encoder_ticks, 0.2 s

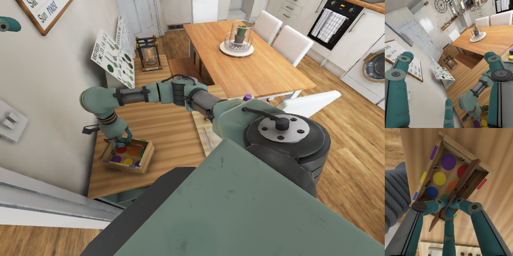R joints 66 23 -73 89 108 -116 159, 515 -87 127, -2 5 -100, 54 -84 -5, 0, tips 0 -10 146, 5 4 144, -6 4 144. L joints 162 21 -125 123 29 -18 -139, 430 -94 659, 58 -77 -25, -81 -59 -6, 142, tips 0 82 147, 71 -41 147, -71 -41 147. Torso joints 485. Base. Head -47 54. Camera 76 -53 681, 40 -43 -81, -73 -68 0
2799,2305,1215,3065,3281,730,3852,0,0,-10,146,5,4,144,-6,4,144,3895,2285,622,3451,2376,1846,470,142,0,82,147,71,-41,147,-71,-41,147,485,0,0,2048,1513,2661

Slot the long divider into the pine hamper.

2800,2292,1208,3068,3278,736,3871,0,0,3,139,-9,-5,134,8,-5,134,3895,2285,622,3451,2376,1846,470,142,0,82,147,71,-41,147,-71,-41,147,485,0,0,2048,1514,2661
